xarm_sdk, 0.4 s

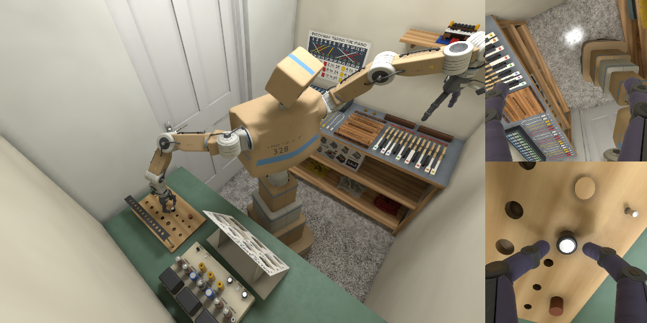R -169 -632 51, 1 0 -100, -68 74 0, 37, tips 0 -27 146, 0 26 147. L 387 436 647, 0 0 -100, 0 -100 0, 126, tips 0 75 146, 0 -74 147. Base. Camera 703 -521 1227, -61 26 -74, 47 88 -7
right.set_servo_cartesian([-168.8, -632.4, 51.3, -179.8, 0.3, -137.3])
right.set_gripper_position(246)
right.move_thumb(0.0, -26.7, 146.4)
right.move_index(0.0, 26.4, 146.6)
left.set_servo_cartesian([387.0, 435.6, 647.1, -179.9, 0.0, -0.1])
left.set_gripper_position(850)
left.move_thumb(0.0, 74.6, 146.0)
left.move_index(0.0, -74.1, 146.5)
base.move(0.0, 0.0, 0.0)

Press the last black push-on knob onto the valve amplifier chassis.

right.set_servo_cartesian([-168.5, -632.3, 38.0, -179.8, 0.1, -137.3])
right.set_gripper_position(134)
right.move_thumb(0.0, -16.3, 146.4)
right.move_index(0.0, 18.3, 146.7)
left.set_servo_cartesian([386.9, 436.0, 647.1, -179.9, 0.0, -0.1])
base.move(0.1, 0.0, 0.0)
